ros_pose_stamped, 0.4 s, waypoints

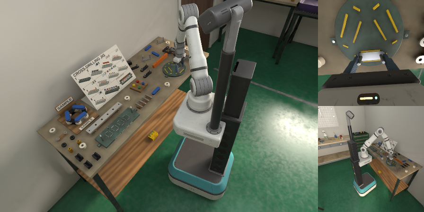R 346 -371 37, 0 0 -100, -20 -98 0, 72. Base. Camera -179 896 1136, 34 -57 -75, -90 -43 -8
pose: {position: {x: 0.3455, y: -0.3707, z: 0.0365}, orientation: {x: 0.995, y: -0.099, z: 0.002, w: 0.002}}
gripper: {position: 0.0724}
base: {forward: 0.0000, left: 0.0000, turn_left: 0.000}

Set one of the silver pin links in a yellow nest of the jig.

pose: {position: {x: 0.3455, y: -0.3708, z: 0.0363}, orientation: {x: 0.995, y: -0.099, z: 0.004, w: -0.001}}
gripper: {position: 0.0824}
